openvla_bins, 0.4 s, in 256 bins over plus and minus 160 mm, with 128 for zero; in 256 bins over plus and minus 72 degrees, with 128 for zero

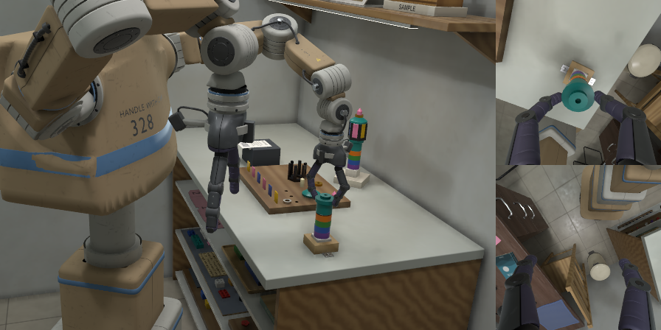R -36 58 866, -5 94 34, 20 -32 93, 126, tips 0 -74 146, 0 74 147. L 200 84 1452, -5 94 34, 72 26 -64, 46, tips 0 31 146, 0 -31 147. Base. Camera 701, 5 -94 -34

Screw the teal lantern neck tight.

128 128 128 128 128 128 255 128 128 128 128 128 128 128 129 128 124 202 155 63 128 128 128 128 128 128 128 128 128
